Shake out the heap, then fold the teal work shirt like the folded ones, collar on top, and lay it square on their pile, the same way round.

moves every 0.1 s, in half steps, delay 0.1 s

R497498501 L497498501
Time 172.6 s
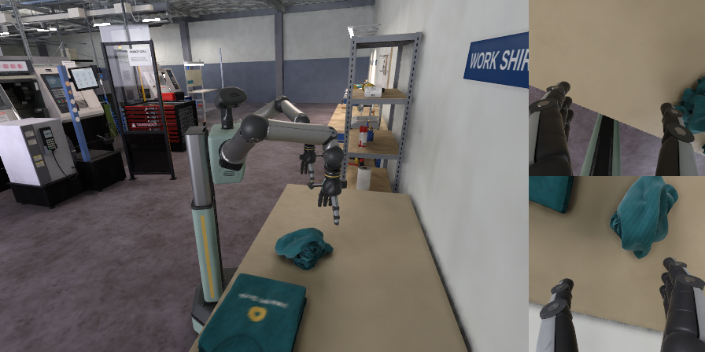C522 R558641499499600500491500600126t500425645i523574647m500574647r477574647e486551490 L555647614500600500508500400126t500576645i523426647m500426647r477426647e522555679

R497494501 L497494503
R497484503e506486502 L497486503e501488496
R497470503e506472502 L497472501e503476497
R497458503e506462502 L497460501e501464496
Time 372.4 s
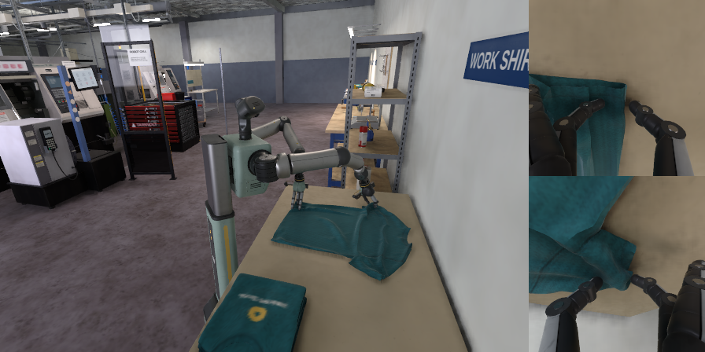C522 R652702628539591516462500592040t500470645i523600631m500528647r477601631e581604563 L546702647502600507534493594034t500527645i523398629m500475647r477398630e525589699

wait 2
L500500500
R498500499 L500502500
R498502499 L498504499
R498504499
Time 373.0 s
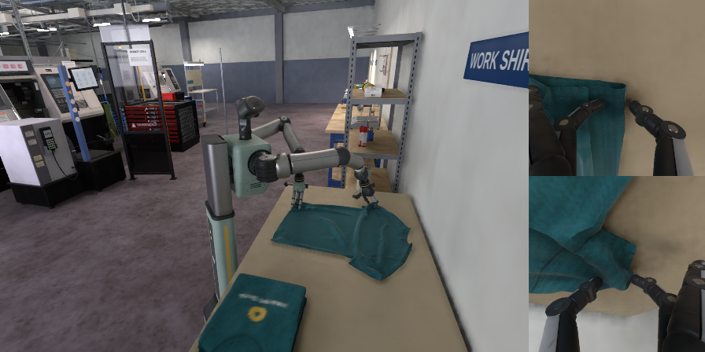C522 R652702628539591516462500593040t500470645i523600631m500528647r477601631e581604563 L546702647502600507533493594034t500527645i523398629m500475647r477398630e525589699

R500502500 L497502501
R500502500 L497504501
R499504502
L497502501
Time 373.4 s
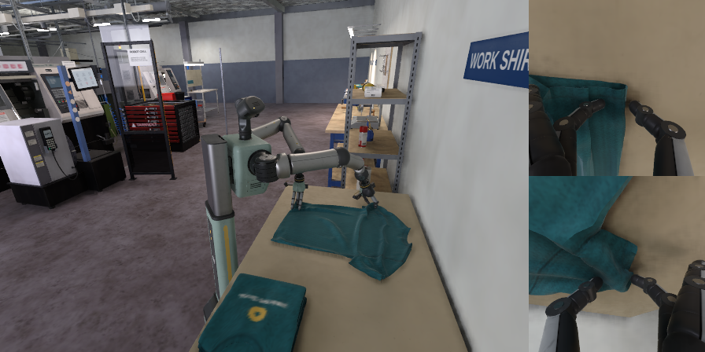C522 R652703628539591516462500593040t500470645i523600631m500528647r477601631e581605564 L546703646502600506534493594034t500527645i523398629m500475646r477398630e525589699

R500502500
R500502500
R498504499t500501500i500502498m500499500 Lt500498499m500501500
R498504499t500507498i500501499m500489497r500500499 Lt500495499i500501501m500506499r500501500
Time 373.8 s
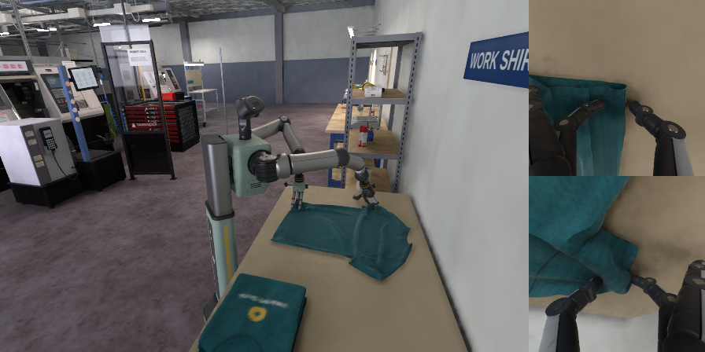C522 R653704628539591516462500593040t500470645i523600631m500528647r477601631e581606564 L546703646502600506534494594034t500527645i523398629m500476646r477398630e525589699

Rt500513496i500498502m500480494r500497502 Lt500498500i500499500m500501501r500499499
R497502501t500517495i500495504m500476492r500494505 Lt500497499i500501500m500504499r500499499
R497502501t500513497i500493505m500486496r500494505 L500502500t500500501i500500499m500499501
Rt500507499i500493505m500496500r500495504 Lr500496497
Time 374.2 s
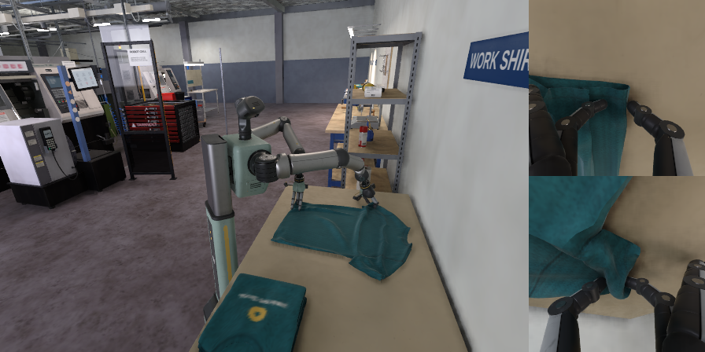C522 R653705628539591516462500593014t500479642i523598634m500512642r477596635e581606565 L546703647502600506534493594028t500524645i523397629m500479646r477400632e525589699

R497500501t500502501i500493505m500503503r500496503 L497502501i500498498m500497501
Rt500500502i500493504m500504503 Li500498498m500497502r500498498
R500502500i500495503r500500499
R500504500i500499501m500503502r500503498 Lt500500499m500497502
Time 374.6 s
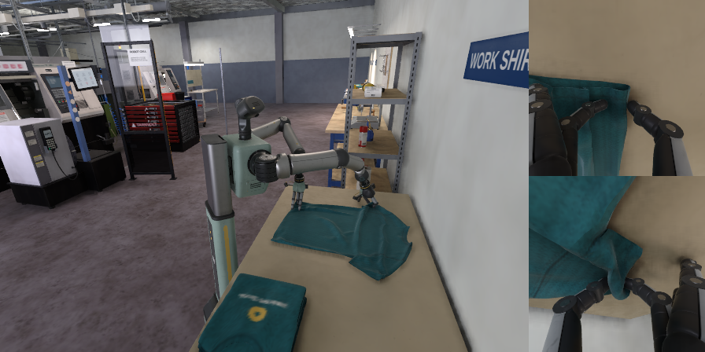C522 R653705629539591516462500593009t500484643i523591639m500510644r477591639e581606565 L546703647502600506534493594028t500524646i523402633m500479646r477397629e525589699

R498504499t500499501i500499500r500505496 Li500498498m500496502
Ri500502499m500502501r500507495
Ri500505496m500502500r500504497 Lt500498499i500495495m500501500
Rt500496502i500507495m500505501r500507494 Lt500492498i500496496m500509497r500503503
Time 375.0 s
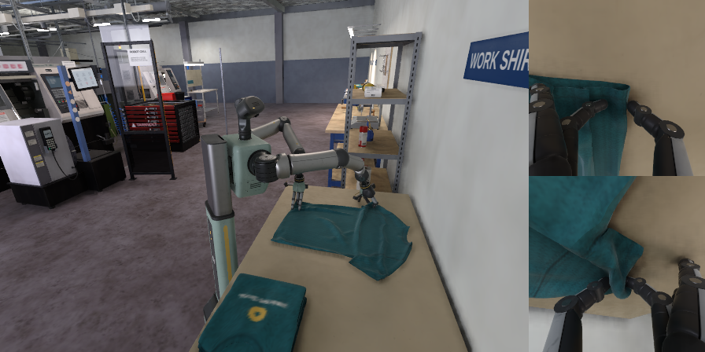C522 R653705629539591516462500593012t500484643i523590639m500513645r477592638e581606565 L546703647502600506533493594027t500524645i523404634m500479646r477397629e525589699

Rt500493502i500508493m500507501r500508494 Lt500487496i500499499m500518494r500506505
Rt500492502i500509493m500507501 Lt500484495i500502502m500522492r500506505
Rt500492502r500506495 Lt500489497i500504503m500514495r500506505
Rt500492501 L499500497t500495500i500504503m500504500r500506505
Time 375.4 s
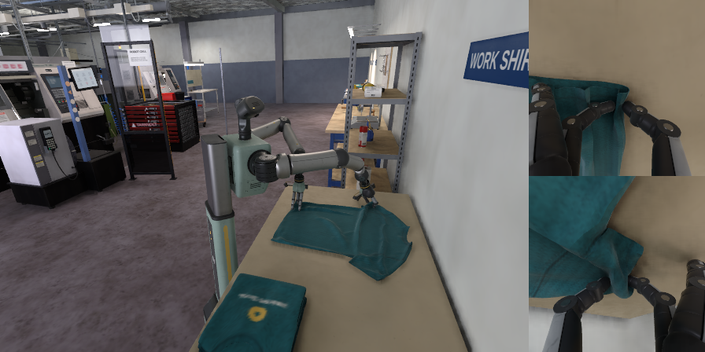C522 R653705629539591516462500592021t500481644i523600631m500520646r477600631e581606565 L546703647502600506533493594000t500513641i523406636m500495641r477403634e525590699

Rt500492501i500501499 L499502497t500498501i500504503m500499502r500506505
Rt500492502m500501500 L500504500t500500501i500504503m500497502r500507505
R497504495t500493502 Lt500500501i500502501m500497502r500503502
Rt500494502 Li500500499m500497502r500500499
